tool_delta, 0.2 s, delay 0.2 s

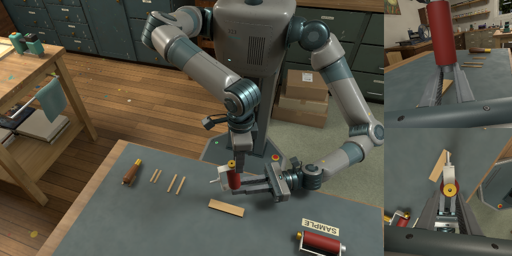R 89 697 514, 2 100 1, -1 -1 100, 32. L 83 831 516, -99 1 -11, -11 -1 99, 21. Camera 915, -5 72 69, 100 7 0

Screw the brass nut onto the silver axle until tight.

R509501497500500475500 L501500500500501500479
